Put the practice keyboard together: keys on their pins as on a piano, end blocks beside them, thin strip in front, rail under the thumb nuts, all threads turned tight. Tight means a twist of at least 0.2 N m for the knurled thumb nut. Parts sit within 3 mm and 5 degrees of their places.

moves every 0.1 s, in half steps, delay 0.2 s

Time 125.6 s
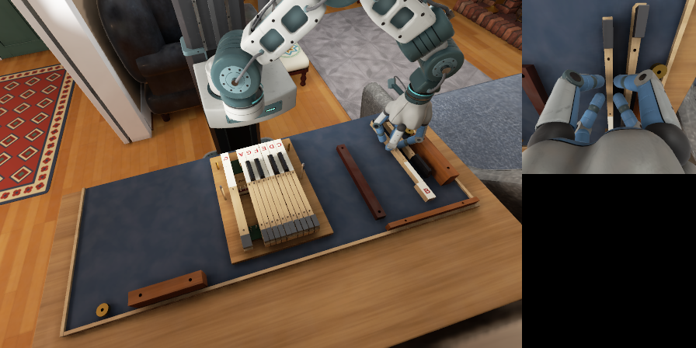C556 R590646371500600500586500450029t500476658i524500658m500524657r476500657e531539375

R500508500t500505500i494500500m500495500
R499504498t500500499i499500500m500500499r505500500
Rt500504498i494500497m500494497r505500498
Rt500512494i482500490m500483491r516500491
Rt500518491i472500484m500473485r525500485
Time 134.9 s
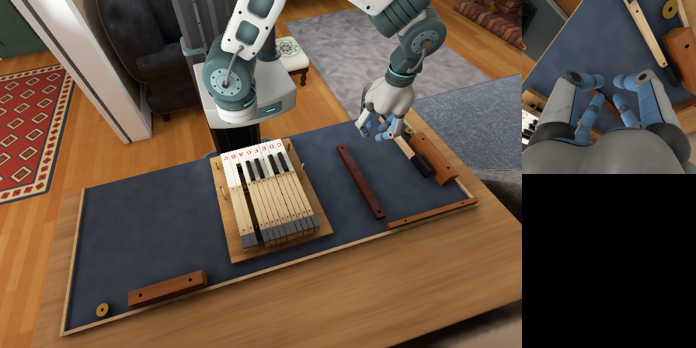C556 R573630369499600500540500409028t500476658i524500657m500524657r476500658e510526374

R580512545500438497500
R568516539499446498500
R547530528499462498500
R528542518500476500500
R514538507502488499500
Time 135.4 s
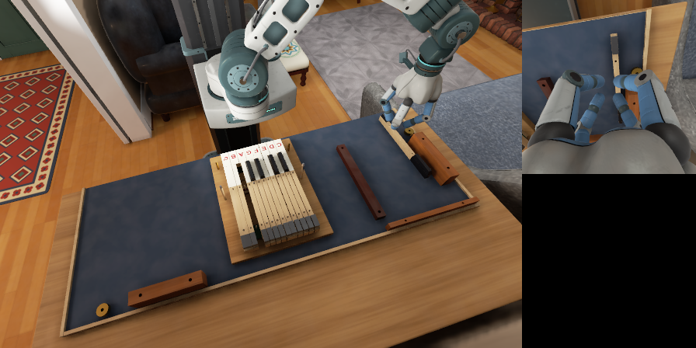C556 R593633381499600500582500443028t500476658i524500657m500524657r476500658e529533380

R504526502
R500512500
hold
R500500500
hold
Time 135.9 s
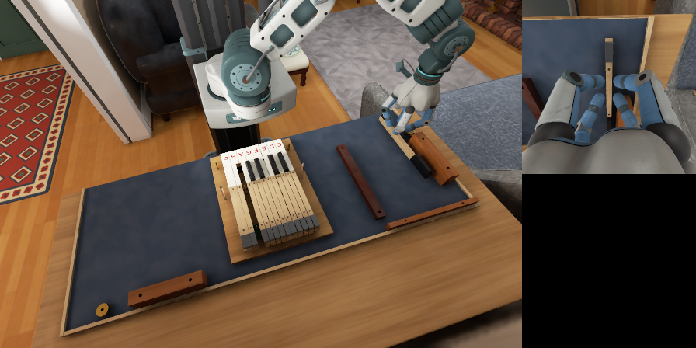C556 R596641382500600500587500450028t500476658i524500657m500524657r476500658e535538381

hold
R498510501
R498518501
R500522500
R500522500
R500516500
R497510500
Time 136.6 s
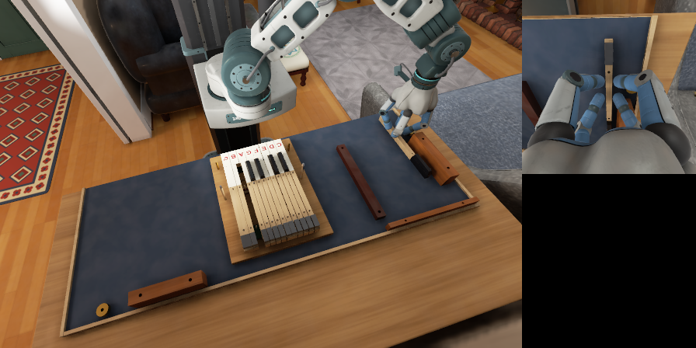C556 R596644382500600501587500450028t500476658i524500657m500524657r476500658e536539381

R476506494
R457508490
R465506490
R486506496
R499504498
